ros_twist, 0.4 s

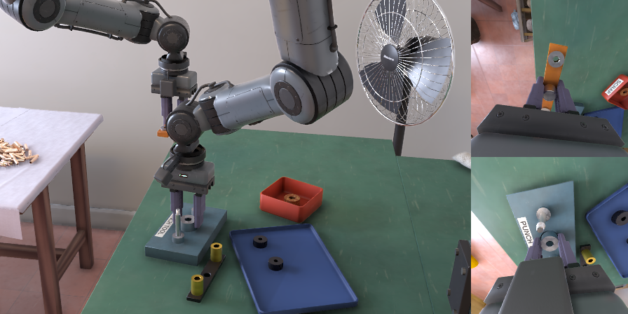R 286 -53 45, 0 0 -100, 1 -100 0, 35. L 524 72 146, 0 0 -100, 0 -100 0, 25. Base. Camera -756 -457 702, 87 26 -42, 30 -95 3

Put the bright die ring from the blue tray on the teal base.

right_twist: {linear: {x: 0.002, y: 0.001, z: -0.024}, angular: {x: 0.00, y: 0.00, z: 0.00}}
right_gripper: {position: 0.046}
left_twist: {linear: {x: 0.000, y: 0.000, z: 0.000}, angular: {x: 0.00, y: 0.00, z: 0.00}}
left_gripper: {position: 0.015}
cmd_vel: {linear: {x: 0.000, y: 0.000}, angular: {z: 0.000}}
